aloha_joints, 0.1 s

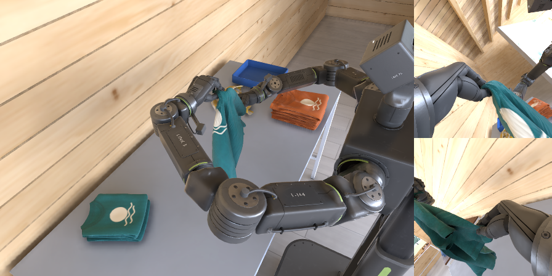R joints 63 55 -70 114 128 -14 34, 494 -29 327, -24 97 -10, 97 24 0, 0, tips 11 34 105, 18 41 105, 4 42 106, -10 38 102, -24 39 92. L joints 120 51 -112 87 19 66 92, 483 102 498, -13 -81 -57, 8 57 -82, 0, tips 15 -31 105, 17 -45 106, 4 -43 106, -10 -38 102, -23 -40 92. Torso joints 742. Base. Camera 131 719 981, 40 -61 -68, -86 -51 -5
[2.089, 0.887, -1.958, 1.516, 0.335, 1.147, 1.607, 0.00, 0.015, -0.031, 0.105, 0.017, -0.045, 0.106, 0.004, -0.043, 0.106, -0.010, -0.038, 0.102, -0.023, -0.040, 0.092, 1.103, 0.966, -1.219, 1.990, 2.227, -0.244, 0.594, 0.00, 0.011, 0.034, 0.105, 0.018, 0.041, 0.105, 0.004, 0.042, 0.106, -0.010, 0.038, 0.102, -0.024, 0.039, 0.092, 0.742, 0.000, 0.000, 0.000]

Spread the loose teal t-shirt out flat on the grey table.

[2.105, 0.925, -1.966, 1.565, 0.328, 1.083, 1.607, 0.00, 0.018, -0.066, 0.087, 0.016, -0.023, 0.096, 0.004, -0.032, 0.100, -0.010, -0.039, 0.102, -0.023, -0.040, 0.092, 1.241, 1.050, -1.324, 2.030, 2.202, -0.210, 0.688, 0.00, 0.017, 0.068, 0.085, 0.015, 0.023, 0.096, 0.005, 0.031, 0.100, -0.010, 0.038, 0.102, -0.024, 0.039, 0.092, 0.742, 0.000, 0.000, 0.000]
